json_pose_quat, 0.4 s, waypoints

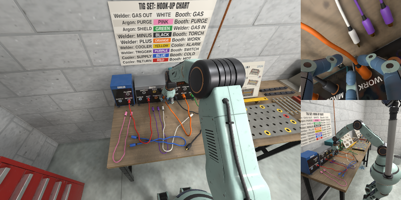R 608 -3 81, 18 -2 -98, 88 44 15, 29, tips 0 -25 146, 19 11 147, -18 11 147. Base. Head -8 46. Camera 52 199 685, 69 -10 -72, -14 -99 0
{"arm": {"position": [0.608, -0.003, 0.081], "rotation": [0.081, 0.527, 0.845, 0.040], "gripper": 0.029, "thumb": [0.000, -0.025, 0.146], "index": [0.019, 0.011, 0.147], "middle": [-0.018, 0.011, 0.147]}, "base": [0.000, 0.000, 0.000], "head": [-0.138, 0.803]}

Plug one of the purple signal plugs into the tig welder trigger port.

{"arm": {"position": [0.573, 0.038, 0.094], "rotation": [0.036, 0.511, 0.859, 0.018], "gripper": 0.026, "thumb": [0.000, -0.021, 0.146], "index": [0.018, 0.010, 0.147], "middle": [-0.018, 0.010, 0.147]}}
